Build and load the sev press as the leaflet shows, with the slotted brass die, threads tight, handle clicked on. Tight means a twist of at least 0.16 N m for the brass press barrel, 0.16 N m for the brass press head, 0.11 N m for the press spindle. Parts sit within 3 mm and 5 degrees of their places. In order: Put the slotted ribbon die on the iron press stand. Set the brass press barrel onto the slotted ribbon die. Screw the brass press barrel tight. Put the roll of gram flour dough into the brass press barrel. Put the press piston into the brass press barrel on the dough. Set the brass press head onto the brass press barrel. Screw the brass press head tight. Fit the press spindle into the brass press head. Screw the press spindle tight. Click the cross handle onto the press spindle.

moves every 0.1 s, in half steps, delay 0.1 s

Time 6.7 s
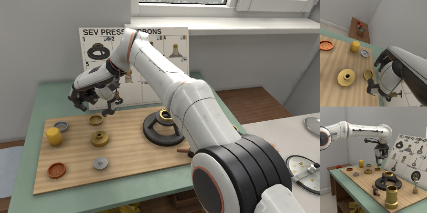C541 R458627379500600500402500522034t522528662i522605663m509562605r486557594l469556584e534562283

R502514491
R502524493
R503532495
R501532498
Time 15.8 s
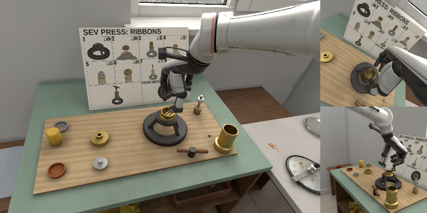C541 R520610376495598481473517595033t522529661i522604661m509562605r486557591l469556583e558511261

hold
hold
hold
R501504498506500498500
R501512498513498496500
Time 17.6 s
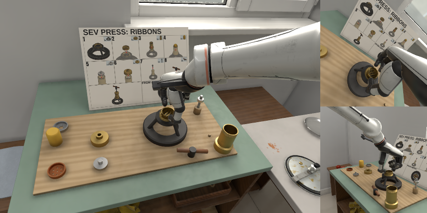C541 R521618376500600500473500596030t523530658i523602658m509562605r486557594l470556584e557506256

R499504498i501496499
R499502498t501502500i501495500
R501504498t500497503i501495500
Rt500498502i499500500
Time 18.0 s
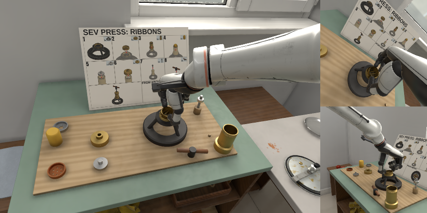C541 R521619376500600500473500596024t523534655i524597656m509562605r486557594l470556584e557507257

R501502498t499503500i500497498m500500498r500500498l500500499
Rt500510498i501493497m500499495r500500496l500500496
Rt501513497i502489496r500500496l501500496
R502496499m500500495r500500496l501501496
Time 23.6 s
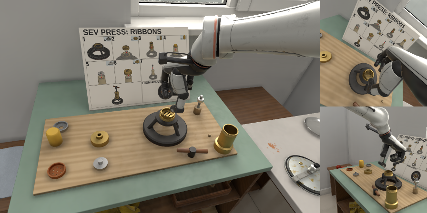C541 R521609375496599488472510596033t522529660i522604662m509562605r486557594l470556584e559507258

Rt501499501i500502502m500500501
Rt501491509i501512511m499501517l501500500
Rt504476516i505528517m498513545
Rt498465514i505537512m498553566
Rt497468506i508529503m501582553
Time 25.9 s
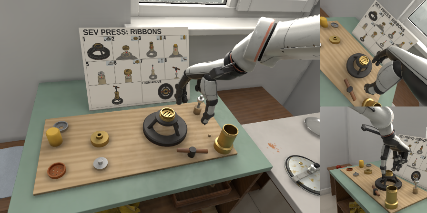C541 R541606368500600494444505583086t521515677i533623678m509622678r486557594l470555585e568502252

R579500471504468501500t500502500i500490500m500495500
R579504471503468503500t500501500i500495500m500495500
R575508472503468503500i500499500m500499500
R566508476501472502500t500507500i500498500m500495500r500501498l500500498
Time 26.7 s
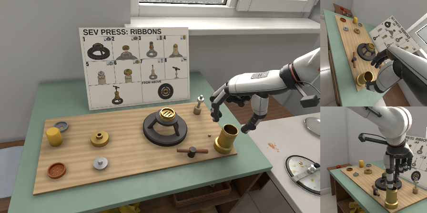C541 R568608359500600501417500555066t521523677i533610678m509610678r486557593l470555584e581503252

Ri500502500m500501500
R499498498500500500500
Rt500499500
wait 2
R501506498
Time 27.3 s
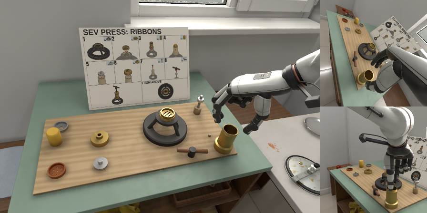C541 R570608359500600500415500553067t521522677i534611678m509611678r486557594l470555585e581503253

R501514498
R501524498
R499532498
R499536498
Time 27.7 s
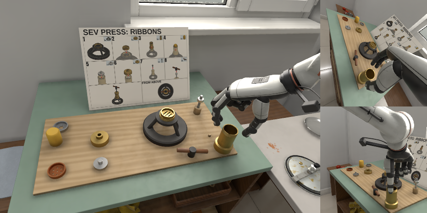C541 R570612359500600500415500553067t521522677i534611678m509611678r486557594l470555585e582504254

R499534498
R499526496
R499518496
R499508498
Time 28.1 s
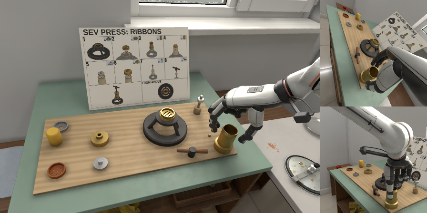C541 R570619359500600500415500553067t521522677i534611678m509611678r486557594l470555585e582506257

hold
hold
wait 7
Rt500505500i500495500m500495500
hold
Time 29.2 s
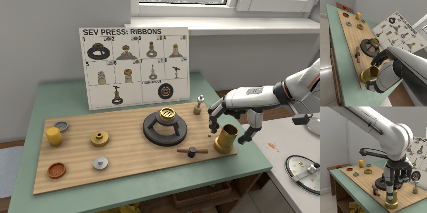C541 R570620359500600500415500553067t521522677i534611678m509611678r486557594l470555585e582507257

R499498496t500505500i500495500m500495500
Rt500504500i500495500m500495500
Rt500504500i500495500m500495500
Rt500504500i500495500m500495500
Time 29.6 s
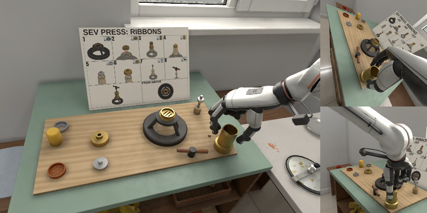C541 R570620359500600500415500553055t521528677i534605678m509604678r486557594l470555585e582507257

Rt500504500i500495500m500495500
Rt500504500i500495500m500495500
Rt500499500i500495500m500495500
Ri500495500m500495500
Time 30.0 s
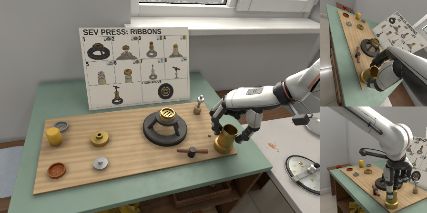C541 R570620359500600500415500553047t522531677i534599678m509599678r486557594l470555585e582507257

Rt500505499i500498499m500499499
Rt501513498i499496499m500497499r500500497l501500498
Rt501521496i499494498m500495497r500500496l501501496
Rt501521495i499492498m500492497r500500496
Rt501520496i499491498r500500496l501501496
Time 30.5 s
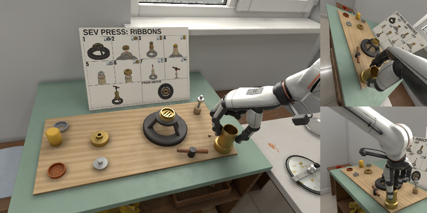C541 R570620359500600500415500553042t522532677i534596678m509596678r486557591l470556583e582507257

Rm499491497r500500496l501501497
R499494498r500500496l501501497
R499488498r499501496l500501497
R498482501
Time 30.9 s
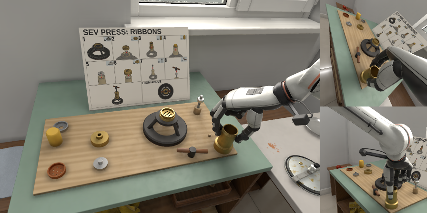C541 R570620359500600500415500553041t521533676i534596678m509596677r486557587l470557579e582507257

R494476500500498500500i499490498r500501496l500501497
R486472502500494500500
R474460505500488500500r500501497l500501497
R460448512500480500500
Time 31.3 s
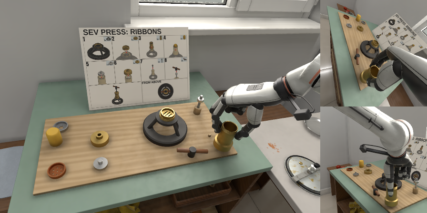C541 R568617359500600500414500552041t521534676i534596678m508596677r486558582l470558575e582506256

R442440517500474500500i498490497r499502498l500501498
R431438520500468500500
R425440522500466500500
R420446526500464500500t502519496r500502499
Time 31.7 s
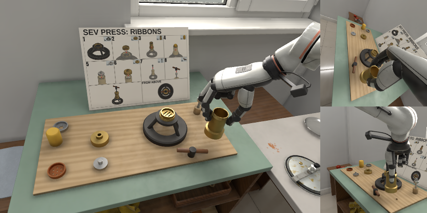C541 R557605363500600500406500534041t521534676i534596678m508596677r486560580l469560572e578508259

R416458527499464502500
R412470528499464502500
R412482528500466500500
R414490525501468502500
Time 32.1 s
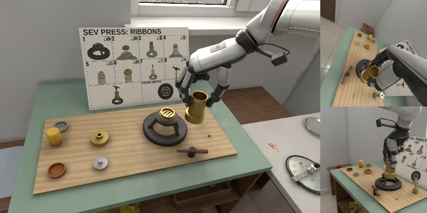C541 R541597368500600500401500511041t521534677i534596678m508596677r486561579l469560572e571517270

R425494522501474502500
R445496518501480502500
R464494511501486502500
R480496504500492500500
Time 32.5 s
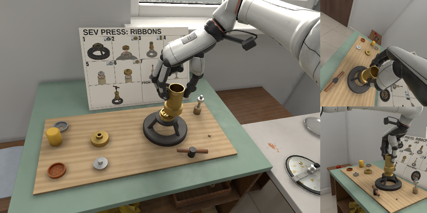C541 R523595374500600500401500487041t521534677i534596678m508596677r486561579l469560572e564534281

R492496500
hold
hold
hold
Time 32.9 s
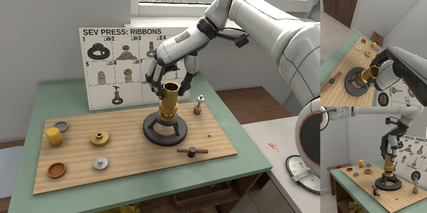C541 R520596375501600500401501483041t521534677i534596678m508596677r486561579l469560572e562540284

hold
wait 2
R501500496
R500506494
R500512494
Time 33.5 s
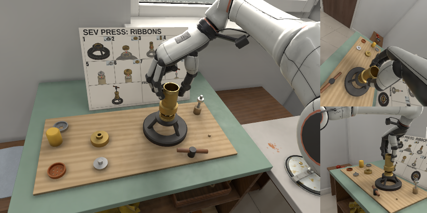C541 R520596375500600500401500483041t521534677i534596678m508596677r486561579l469560572e562540284

R501518496
R501520498
R499516498
R499510498
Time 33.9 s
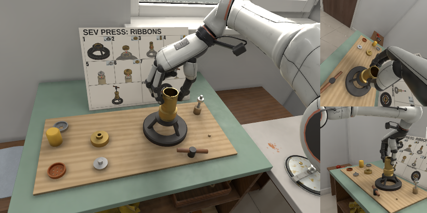C541 R520601375500600500401500483041t521534677i534596678m508596677r486561579l469560572e563538283

R501506496
hold
hold
Rt502519496
hold
Ri498490498
Rm501493499
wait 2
R499500498500520500500
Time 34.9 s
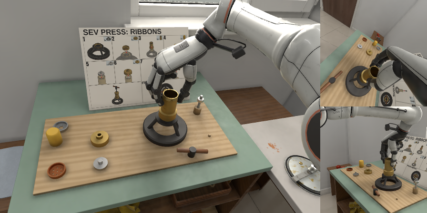C541 R520602375500600500401500483041t521533677i533596678m509595678r486561579l469560572e563538283

R499500498500538500500
R501498496502546499500
R501498496502548499500
R499498496502558499500
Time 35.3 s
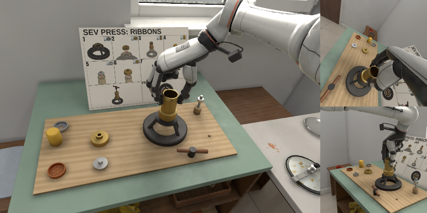C541 R520602375500600499400500506041t521533677i533596678m509596678r486561579l469560572e564527277

R499500496502570499500
R499500496504574499500
R501498496504568499500
R499498496504564499500
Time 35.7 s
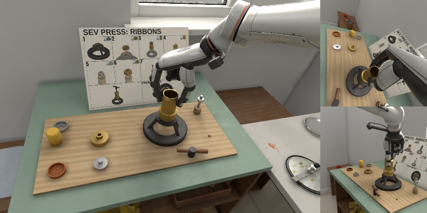C541 R520602375500600499415500552041t520533677i533595678m509595678r486561579l469560572e564512264

R499500496501558498500t505519496m500492497
R499500496501550498500
R499500496501544498500
R499500496501540498500
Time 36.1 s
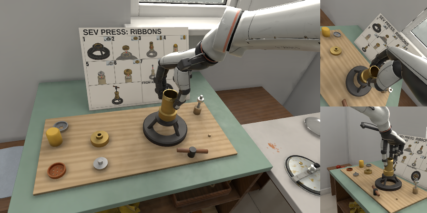C541 R520602375499600499445500584041t521533677i533595678m509595678r486561579l469560572e561504255

R499500496501540498500
R499500496501540498500
R499500496499540498500
R499500496499540498500
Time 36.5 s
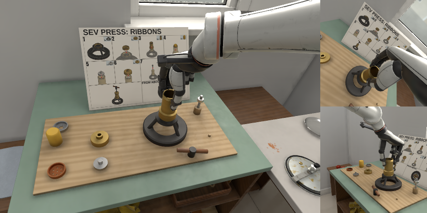C541 R520602375499600500473500596041t521533677i533595678m509595678r486561579l469560572e559502251

R497500497499542496500
R497500497501542496500
R497500497501550498500
R497498497499560498500
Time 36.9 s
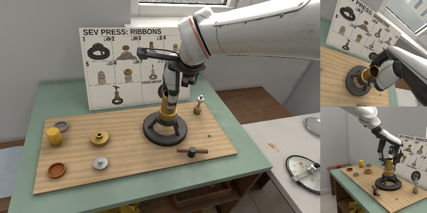C541 R520602375499600500503500600041t521533677i533596678m509596678r486561579l469560572e555502250

R498498499499566498500
R498498499499574496500
R498498499499580496500
R496498499499580496500
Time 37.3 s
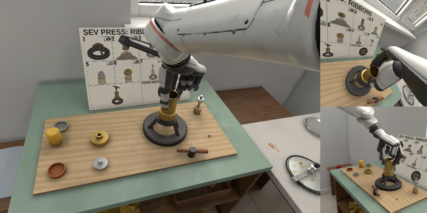C541 R520602375499600500551501586041t521533677i533596678m509596678r486561579l469560572e549507254

R496498499499576498500
R496498501499572498500
R498498501499558498500
R498498501499546498500
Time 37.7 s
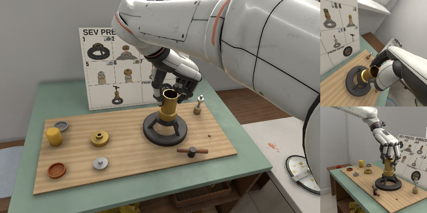C541 R520602375499600501589500545041t521534677i533596678m509596678r486561579l469560572e540520264

R498498501498540499500
R498498501498540501500
R498498501500536500500
R498498499500520500500
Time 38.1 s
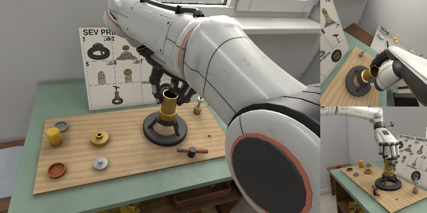C541 R520602375500600500599500513041t520534676i533596678m509596678r486561579l469560572e535536273

hold
hold
R498500499t504512498i499492498m500493498
Rt501504499i500498499m500498499
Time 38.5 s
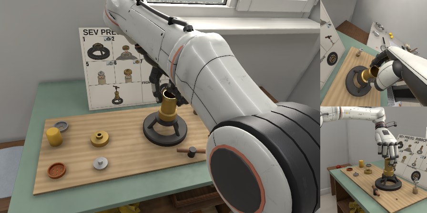C541 R520602375501600500600499504041t521535676i533596678m509597678r486561579l469560572e534542276

Rt500499500i500501500m500501500
Rt500498500i500501500m500501500
Rt500498500i500501500m500501500
Rt500497500i500502500m500502500
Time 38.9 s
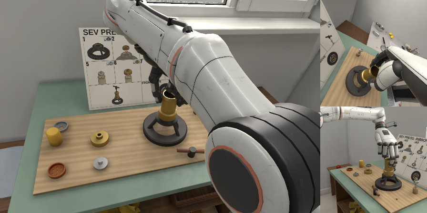C541 R520602375501600500600499504044t520533676i534598678m509599678r486561579l469560572e533543276

Rt500494500i499507500m500506500r500499502l500499502
Rt501494500i499509499m500508499r500498506l500498505
Rt501496500i500506499r500495507l501496506
Ri501502500m500502500r500498508l501498507
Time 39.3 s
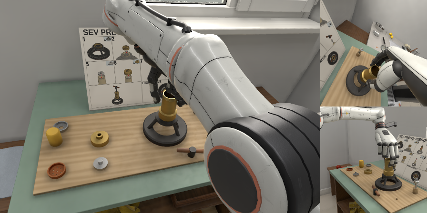C541 R520603375500600500600500504055t520528676i533605678m509605678r486560582l469559574e533543276

R504498499500498500500l500500505
R504498499500482500500m500498500r500500506l500500504
R503496497500468500500i500499500m500499500r500500503
R501494496501462502500r500500503l501500502
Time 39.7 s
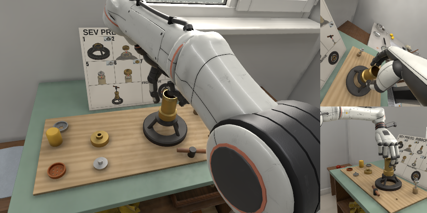C541 R520603375501600500600499510059t521526676i534607678m509607678r486558590l469557581e534539275

R501496498501460502500r500500502l501500502
R501496498501456502500
R501496498502444501500
R503496497502430501500l500499501
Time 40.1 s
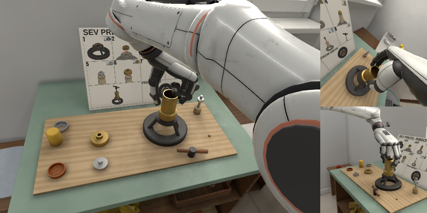C541 R520602375500600499592500539058t521526676i534606678m509606678r486557593l470556584e538524267

R503496497501424502500
R501496498501420502500
R501496498502420501500
R501496498503424503500
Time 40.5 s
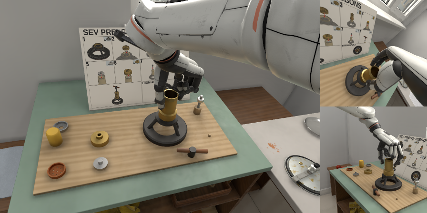C541 R520602375501600498558501582058t521526676i534606678m509606678r486557594l469555585e546509256

R503496497501432504500
R503496497501440504500
R504496499501450504500
R502498499501456504500
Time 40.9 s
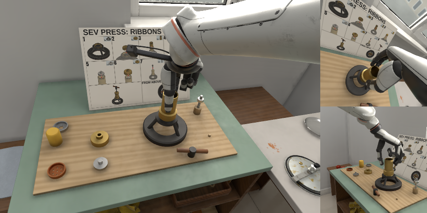C541 R520602375501600499509501600058t521526676i534606678m509606678r486557594l469555585e554503250

R502498499501460504500
R502498499501460504500
R504496499501460504500
R504498499501460502500
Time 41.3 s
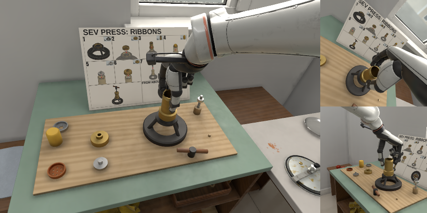C541 R520602375501600500480501598058t521526676i534606678m509606678r486557594l469555585e558502251

R502498499499460502500
R502498499499458502500
R502498499499456504500
R502498499501450504500
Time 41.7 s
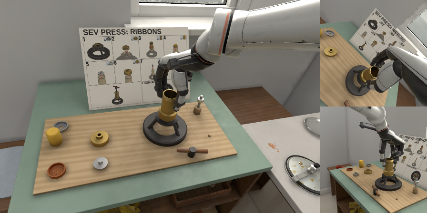C541 R520602375502600500448501586058t521526676i534606678m509606678r486557594l469555585e561504254

R500498500499444504500
R500498500499442502500
R501498498499434502500
R501498498499426502500
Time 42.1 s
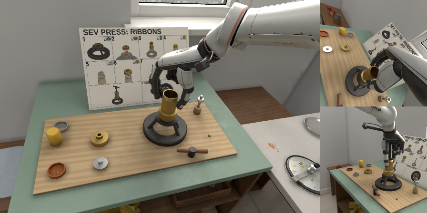C541 R520602375501600501419500558058t521526676i534606678m509606678r486557594l469555585e563510261

R502500499497426503500
R502502499497438503500
R503500497496446501500
R501498498496450501500
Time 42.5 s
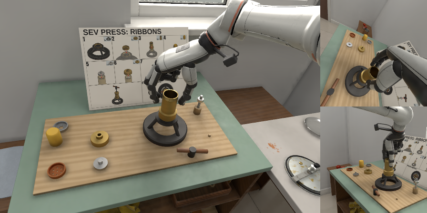C541 R520602375500600501400500510058t521526676i534606678m509606678r486557594l469555585e564524274

R499500498496464501500
R501502496498484501500
hold
hold
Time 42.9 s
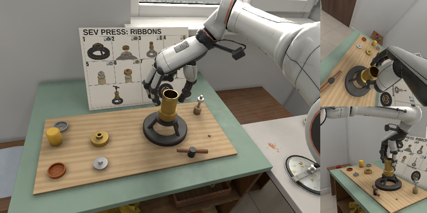C541 R520602375500600501401500484058t521526676i534606678m509606678r486557594l469555585e563536282

hold
hold
Rt500503500i500497500m500497500
Rt500505500i500495500m500495500
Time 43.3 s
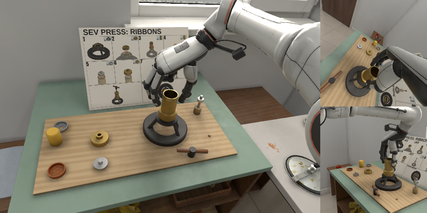C541 R520602375500600500401500484058t521526676i534606678m509606678r486557594l469555585e563537282

Ri500495500m500495500
Rt500504500i500495500m500495500
Rt500503500i500495500m500495500
R499498498t500499500i500495500m500495500
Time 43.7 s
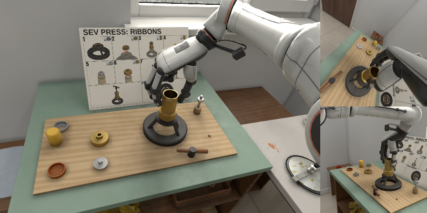C541 R520602375500600500401500484049t521531676i534600678m509601678r486557594l469555585e563537282

Ri500495500m500495500
Ri500499500m500499500
Rt501509499i499498499m500498499r500500499l501500499
Rt501517497i499495498m500496498r500500496l501501496
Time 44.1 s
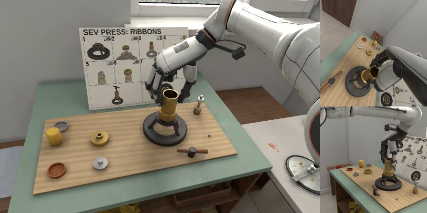C541 R520602375500600500401500484045t521529677i534596678m509596678r486557594l469555585e563537282

R501498498500504500500t501521496i499492498m500493497
R499498498500522500500i499491498m500492497r500500496l501501496
R500498500500542500500m499491497r500500496l501501496
R499498498500550500500r500500496
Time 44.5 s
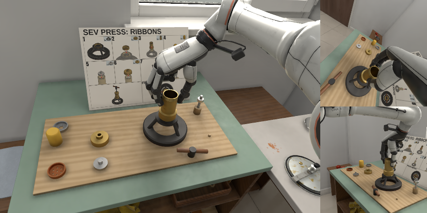C541 R520602375500600500400500490041t521533676i534596678m509596677r486557590l470556581e563533281

R499498498502556499500r500501496l500501497
R500498500504566499500t502519496m500492498r499501496l500501497
R501498498504576499500
R501498498504572499500r499501496l500501497
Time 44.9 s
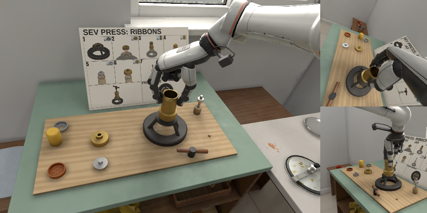C541 R520602375500600499406500533041t521533676i534595678m508595677r486558585l470558577e564517269

R501498498504564499500
R499498498502560499500l500501497
R499498498501554498500r500502498
R499498498501546498500
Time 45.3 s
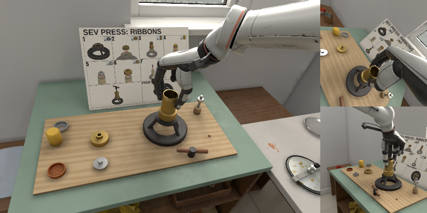C541 R520602375499600499434500575041t521533676i534596678m509596677r486558581l469559573e562506257

R501498498503544497500
R501498498501540496500
R499498498501540496500
R499498498501542498500
